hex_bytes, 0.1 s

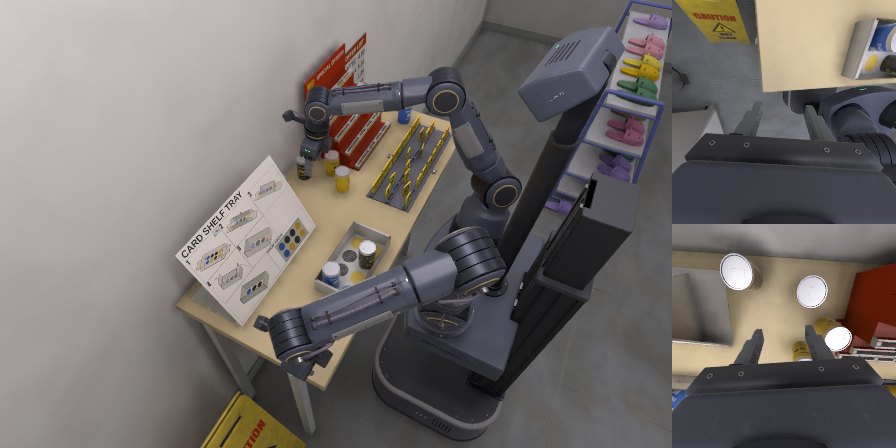R -85 913 942, -13 99 5, 34 0 94, 60. L -54 892 350, 14 97 22, 52 -26 81, 60. Base. Camera 1851, -1 79 62, 100 2 0

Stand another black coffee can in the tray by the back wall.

8AE89B81D80081981974880080080080080080073B800800800
